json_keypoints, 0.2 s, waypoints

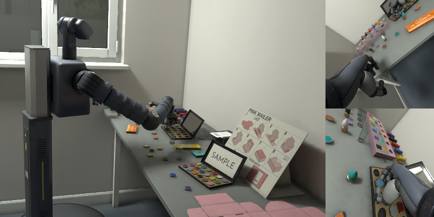R 639 -74 9, 3 2 -100, 77 64 3, 12, tips 17 27 106, 18 64 108, 6 43 70, -10 40 62, -21 39 56. L 383 323 80, 4 2 -100, -94 34 -3, 22, tips 16 -21 106, 17 -72 108, 6 -43 74, -9 -40 66, -21 -39 59. Base. Camera -599 -1757 659, 56 79 -24, 82 -56 6
{"right": {"points": [635.6, -76.3, 128.7, 626.7, -84.5, 8.2, 651.0, -64.1, 9.3], "thumb": [17.1, 27.0, 106.2], "index": [17.5, 64.0, 108.3], "middle": [6.1, 43.5, 70.1], "ring": [-9.7, 40.4, 62.1], "little": [-21.4, 39.5, 56.4]}, "left": {"points": [377.6, 319.7, 199.7, 363.3, 329.7, 79.1, 402.4, 315.5, 80.5], "thumb": [16.4, -21.1, 106.3], "index": [16.7, -72.1, 107.7], "middle": [6.2, -43.3, 74.2], "ring": [-9.5, -40.1, 65.5], "little": [-21.0, -39.4, 59.1]}, "base": [0.0, 0.0, 0.000]}

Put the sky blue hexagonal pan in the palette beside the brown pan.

{"right": {"points": [635.6, -76.3, 128.7, 625.3, -85.8, 8.2, 652.6, -62.8, 9.3], "thumb": [17.1, 23.5, 106.2], "index": [17.5, 66.6, 107.3], "middle": [6.1, 43.4, 70.7], "ring": [-9.9, 40.6, 62.7], "little": [-21.0, 39.5, 57.2]}, "left": {"points": [377.5, 319.6, 199.8, 363.2, 329.6, 79.2, 402.3, 315.4, 80.6], "thumb": [16.3, -21.0, 106.3], "index": [16.7, -72.2, 107.6], "middle": [6.2, -43.3, 74.3], "ring": [-9.5, -40.0, 65.5], "little": [-21.6, -39.5, 58.6]}, "base": [-0.1, 0.0, 0.000]}
